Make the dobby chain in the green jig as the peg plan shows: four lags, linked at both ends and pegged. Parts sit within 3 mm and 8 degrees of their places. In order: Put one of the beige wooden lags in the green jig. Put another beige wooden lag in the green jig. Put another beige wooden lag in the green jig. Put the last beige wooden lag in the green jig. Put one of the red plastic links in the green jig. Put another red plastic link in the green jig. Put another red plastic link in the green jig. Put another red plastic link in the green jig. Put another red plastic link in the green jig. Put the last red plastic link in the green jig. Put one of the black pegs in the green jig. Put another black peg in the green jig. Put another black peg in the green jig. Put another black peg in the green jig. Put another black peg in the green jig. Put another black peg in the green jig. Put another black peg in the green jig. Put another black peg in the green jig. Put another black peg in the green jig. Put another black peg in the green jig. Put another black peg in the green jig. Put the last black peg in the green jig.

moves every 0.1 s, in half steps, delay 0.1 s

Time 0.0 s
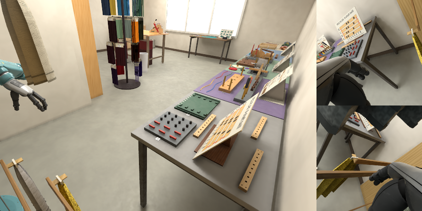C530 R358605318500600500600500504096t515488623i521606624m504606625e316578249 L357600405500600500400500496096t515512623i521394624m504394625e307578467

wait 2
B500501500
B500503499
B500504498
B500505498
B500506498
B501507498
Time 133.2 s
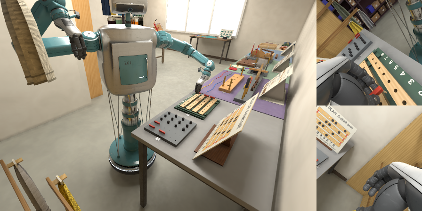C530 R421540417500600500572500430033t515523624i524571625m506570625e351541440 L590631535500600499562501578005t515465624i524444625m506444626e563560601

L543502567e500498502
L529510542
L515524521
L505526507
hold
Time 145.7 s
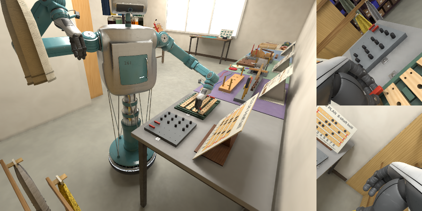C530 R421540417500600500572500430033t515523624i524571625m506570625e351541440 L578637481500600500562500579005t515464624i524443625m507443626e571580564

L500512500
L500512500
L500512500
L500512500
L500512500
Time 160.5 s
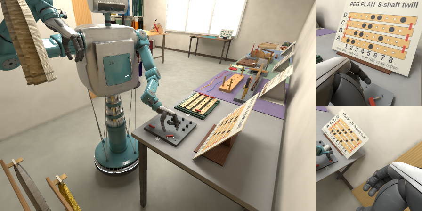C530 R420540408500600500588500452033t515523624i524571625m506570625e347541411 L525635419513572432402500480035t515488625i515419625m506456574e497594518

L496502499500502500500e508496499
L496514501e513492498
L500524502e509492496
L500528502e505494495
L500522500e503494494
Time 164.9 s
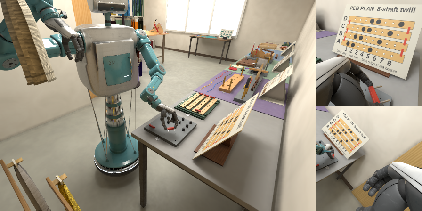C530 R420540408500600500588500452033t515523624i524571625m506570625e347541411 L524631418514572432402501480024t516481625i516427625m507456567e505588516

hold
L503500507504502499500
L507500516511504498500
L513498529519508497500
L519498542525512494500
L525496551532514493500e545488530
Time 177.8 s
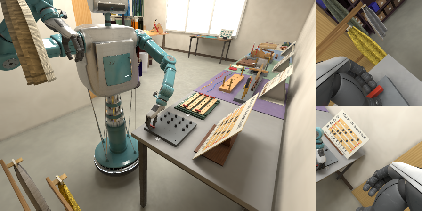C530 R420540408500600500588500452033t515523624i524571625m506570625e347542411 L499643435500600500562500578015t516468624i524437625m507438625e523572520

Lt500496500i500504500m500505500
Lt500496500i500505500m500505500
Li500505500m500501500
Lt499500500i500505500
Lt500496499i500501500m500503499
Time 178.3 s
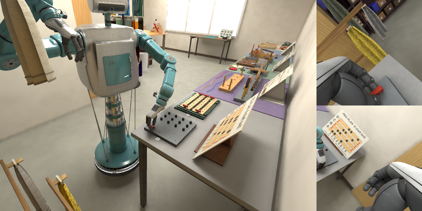C530 R420540408500600500588500452033t515523624i524571625m506570625e347542411 L499643435500600500562500578007t516465625i524442626m507443626e523572520

Lt500491497i499502499m499505498
Lt501487496i499504498m499507497
Lt501487496i499505498
L500496502i499506498m500507497
L500478502
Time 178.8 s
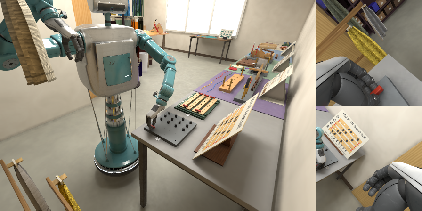C530 R420540408500600500588500452033t515523624i524571625m506570625e347542411 L499643435500600500562500578005t515464624i524443626m506443626e523572520

L500456500
L504442503
L513440508
L529462521
L548486537
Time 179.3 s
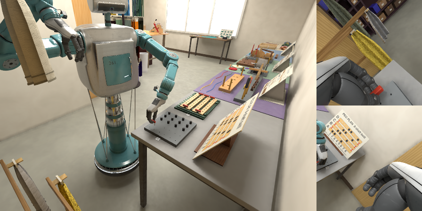C530 R420540408500600500588500452033t515523624i524571625m506570625e347542411 L501631437500600500562500578005t515464624i524443625m507443626e529566524

L567500555
L582502565e535492565
L587502570
L589500569
L589502571
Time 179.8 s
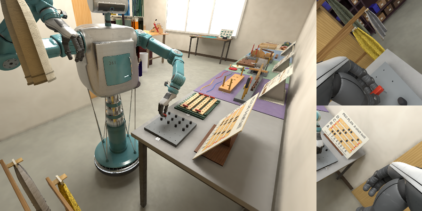C530 R420540408500600500588500452033t515523624i524571625m506570625e347542411 L521630453500600500562500578005t515464624i524443625m507443626e537565540

L589500569
L589500571e513490551
L589500571e512488545
L589500569e507492538
L587502568e505496531
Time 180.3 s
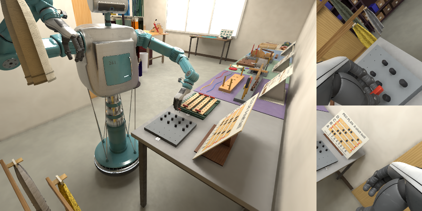C530 R420540408500600500588500452033t515523624i524571625m506570625e347541411 L542630469500600500562500578005t515464624i524443625m507443626e540564552

L587500568e504494523
L582500565e502494513
L568500553
L550506539
L527518521
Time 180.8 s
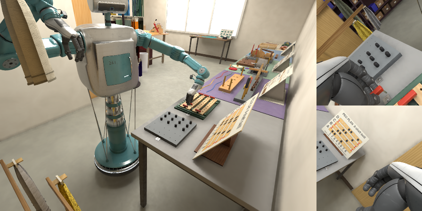C530 R420540408500600500588500452033t515523624i524571625m506570625e347541411 L564630487500600500562500578005t515464625i524443625m507443626e541563557

L511526508
L504520501
hold
hold
hold
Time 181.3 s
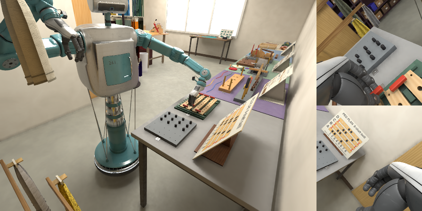C530 R420540408500600500588500452033t515523624i524571625m506570625e347541411 L568634489500600501562500578005t515464624i524443625m507443626e540565554

hold
L502504498
L502508498
L500510498
L500510500
L500512500
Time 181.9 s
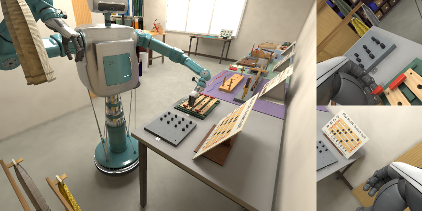C530 R420540408500600500588500452033t515523624i524571625m506570625e347541411 L569636489500600501562499578005t515464624i524443625m507443626e540566553

L500512500
L500512500
L500512500
L500512500
L500512500
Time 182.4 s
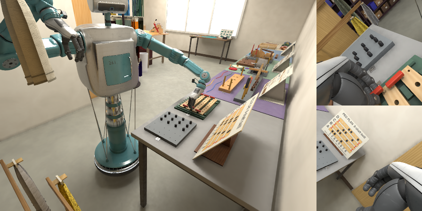C530 R420540408500600500588500452033t515523624i524571625m506570625e347541411 L568639489500600501562499578005t515464624i524443625m507443626e539567552

L500512500
L500510500
L500508500
hold
hold
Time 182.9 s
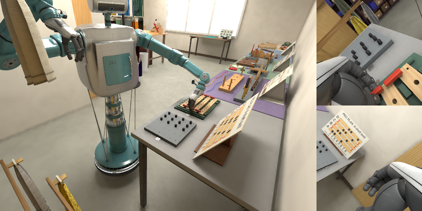C530 R420540408500600500588500452033t515523624i524571625m506570625e347541411 L569641489500600500562500578005t516464624i524443625m507444626e538568550

L500500500
Lt502488496
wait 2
Lt501489497m499505498
Lt501496499i499502499m500502499
Lt500501500i500499500m500499500
Lt500501500
Lt500502500i500498500m500498500
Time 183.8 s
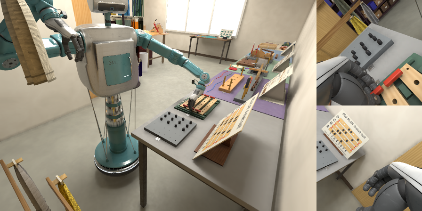C530 R420540408500600500588500452033t515523624i524571625m506570625e347541411 L569641489500600501562499578009t516466625i524442626m507442626e538568550

Lt500502500i500498500m500498500
Lt500504500i500495500m500495500
Lt500505500i500495500m500494500
Lt500503500
hold
hold
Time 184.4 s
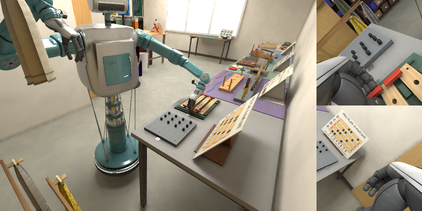C530 R420540408500600500588500452033t515523624i524571625m506570625e347541411 L569641489500600501562499578019t516470625i524436625m507436626e538568550

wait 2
L500482500
L500458498500498500500
L499460492500492500500t500503500i500497500m499498500
L497482483500484500500
L495498473500474500500
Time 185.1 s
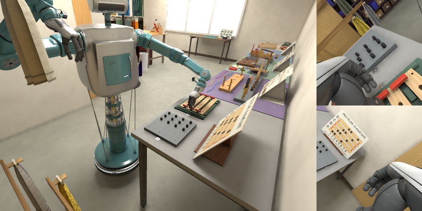C530 R420540408500600500588500452033t515523624i524571625m506570625e347541411 L568635488500600501559499581022t515472625i524435625m506434626e540565554

L492502464500468500500
L491502460498462500500
L491502458498460500500
L491500458500460500500
L490500455500460500500e503490496
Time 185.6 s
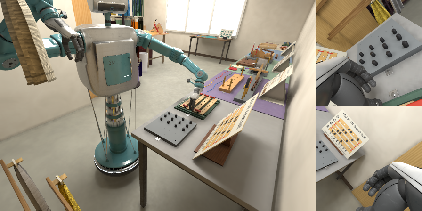C530 R420540408500600500588500452033t515523624i524571625m506570625e347541411 L567635479500600500534499594025t515473625i524433626m506433626e540566557

L490502455500460500500e503488492
L491502458498460500500e504490489
L491502458498460500500
L491500458500460500500
L492500456500460500500
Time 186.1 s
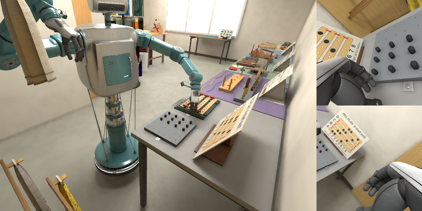C530 R420540408500600500588500452033t515523624i524571625m506570625e347541411 L564636468500600500497500600025t515473625i524433626m506433626e541563554

L490502455500460500500
L491502458500460500500
L491502458500458500500
L493500460498460500500
L493500462498464500500
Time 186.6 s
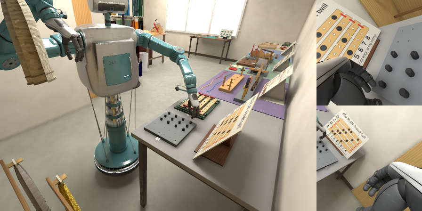C530 R420540408500600500588500452033t515523624i524571625m506570625e347541411 L561636456500600501462499592025t515473625i524433626m506433626e539563545

L495502471500474500500
L495502481500482500500
hold
hold
L500500500
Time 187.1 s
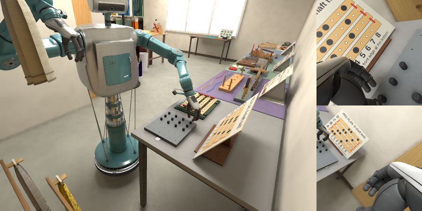C530 R420540408500600500588500452033t515523624i524571625m506570625e347541411 L560636449500600500443500582025t515473625i524433626m506433626e536565538

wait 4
L498500502
hold
hold
hold
L500514500
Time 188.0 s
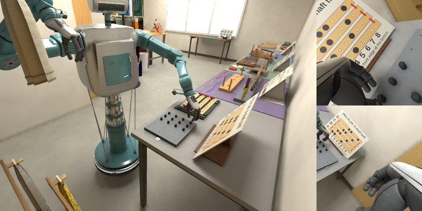C530 R420540408500600500588500452033t515523624i524571625m506570625e347541411 L560636450500600500443500582025t515473625i524433626m506433626e536565538

L502528500
L502536500
L500532500
L498520500
hold
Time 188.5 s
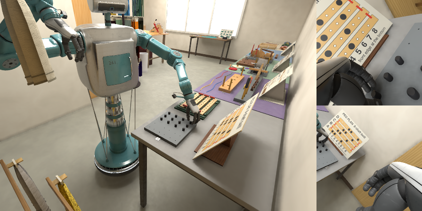C530 R420540408500600500588500452033t515523624i524571625m506570625e347541411 L560643450500600500443500582025t515473625i524433626m506433626e534568537

hold
Lt500495500i500503500m500504500
Lt500493500i500506500m500506500
Lm500506500
Lt500494500i500506500m500506500
Lt500495500i500506500m500506500
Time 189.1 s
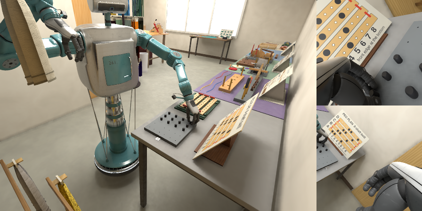C530 R420540408500600500588500452033t515523624i524571625m506570625e347541411 L560644450500600500443500582014t516467625i524438626m506439626e534569537

Lt500495500i500506500m500506500
Lt499500499i500506499m500501499
Lt500494498i499502499m500503498
Lt501488496i499503498m500505497
hold
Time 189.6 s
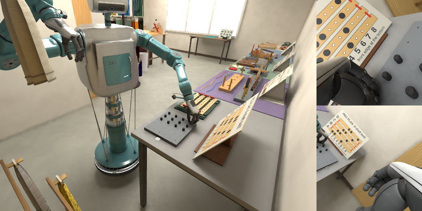C530 R420540408500600500588500452033t515523624i524571625m506570625e347541411 L560643450500600500443500582008t515466625i524443626m506443626e534569537

L500496500
L500478500t501490497i499504499
L502456500e515474509
L504442503e518466513
L506442509e519468520
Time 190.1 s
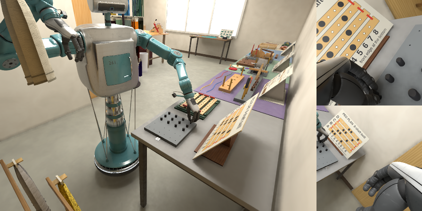C530 R420540408500600500588500452033t515523624i524571625m506570625e347541411 L560639450500600500443500582007t515464625i524442626m506442626e536566538

L521464528i499505498e519476530
L537486545t501489497
L553498566
L563500580500500500500
L570502588
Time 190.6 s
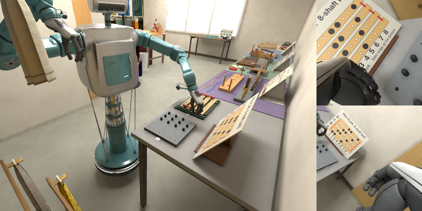C530 R420540408500600500588500452033t515523624i524571625m506570625e347541411 L569631461500600500443500582006t515464625i524443625m506442626e541560551

L570500588
L570500588
L570500588e503486549
L570500588m500506497e503486541
L570500586t502488496
